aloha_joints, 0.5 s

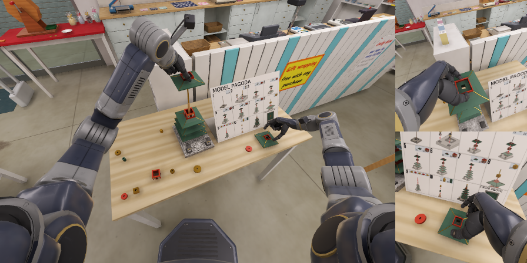R joints 46 59 -45 25 86 -75 -48, 586 -384 61, -16 47 -87, 95 32 0, 45, tips 15 6 124, 15 87 126, 6 44 74, -10 40 66, -21 39 60. L joints 15 73 -44 86 33 -94 75, 621 53 378, 21 -45 -87, -91 -42 0, 25, tips 15 -19 124, 15 -73 126, 6 -45 65, -10 -42 58, -21 -42 52. Torso joints 564. Base. Camera 110 0 679, 61 1 -79, 1 -100 0
[0.263, 1.278, -0.767, 1.503, 0.568, -1.647, 1.312, 0.26, 0.015, -0.019, 0.124, 0.015, -0.073, 0.126, 0.006, -0.045, 0.065, -0.010, -0.042, 0.058, -0.021, -0.042, 0.052, 0.804, 1.036, -0.785, 0.445, 1.495, -1.304, -0.833, 0.47, 0.015, 0.006, 0.124, 0.015, 0.087, 0.126, 0.006, 0.044, 0.074, -0.010, 0.040, 0.066, -0.021, 0.039, 0.060, 0.564, 0.000, 0.000, 0.000]

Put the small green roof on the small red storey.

[0.285, 1.219, -0.814, 1.531, 0.534, -1.600, 1.324, 0.10, 0.016, -0.026, 0.123, 0.016, -0.065, 0.125, 0.006, -0.045, 0.065, -0.010, -0.042, 0.057, -0.021, -0.042, 0.051, 0.801, 1.036, -0.784, 0.438, 1.496, -1.302, -0.838, 0.47, 0.015, 0.006, 0.124, 0.015, 0.088, 0.126, 0.006, 0.044, 0.074, -0.010, 0.040, 0.066, -0.021, 0.039, 0.060, 0.566, 0.000, 0.000, 0.000]
